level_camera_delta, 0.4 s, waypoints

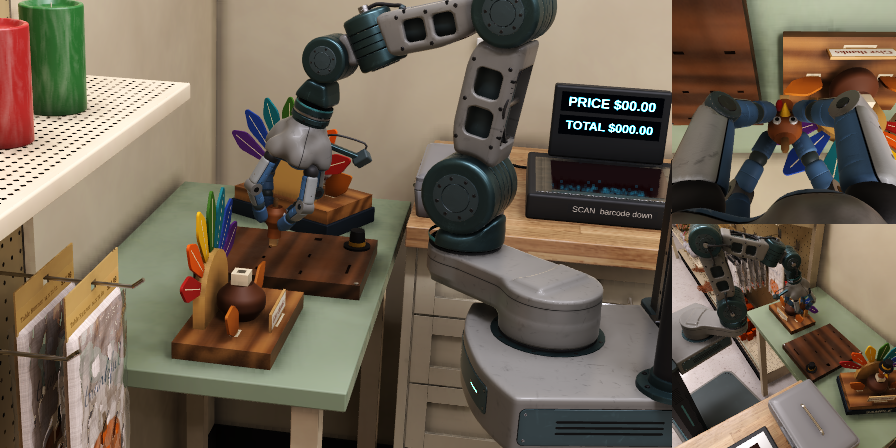R -70 565 1656, -29 95 6, -79 -21 -58, 30, tips 0 -24 157, 26 0 157, 0 25 157, -24 0 157. Camera 721, 1 33 94, 100 -4 0

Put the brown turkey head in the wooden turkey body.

R464487412499500499485t500514494i479500490m500477489r521500489
